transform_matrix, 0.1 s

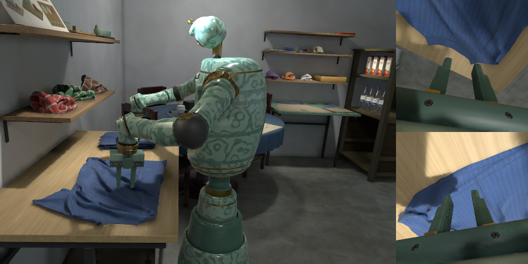R 427 -268 920, 6 3 -100, -98 17 -5, 31. L 367 318 942, 7 -2 -100, -96 -27 -7, 34. Base. Camera 173 1282 1397, -5 -96 -26, -100 4 5
right matrix: -0.172 -0.984 0.057 0.427 -0.984 0.173 0.027 -0.268 -0.037 -0.051 -0.998 0.920; gripper: 0.031
left matrix: 0.264 -0.962 0.074 0.367 -0.964 -0.266 -0.019 0.318 0.038 -0.066 -0.997 0.942; gripper: 0.034
base: 0.000 0.000 0.000

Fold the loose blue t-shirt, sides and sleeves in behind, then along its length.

right matrix: -0.033 -0.999 0.022 0.407 -0.999 0.033 0.016 -0.270 -0.016 -0.021 -1.000 0.912
left matrix: 0.121 -0.992 0.025 0.328 -0.993 -0.121 -0.008 0.323 0.011 -0.023 -1.000 0.933
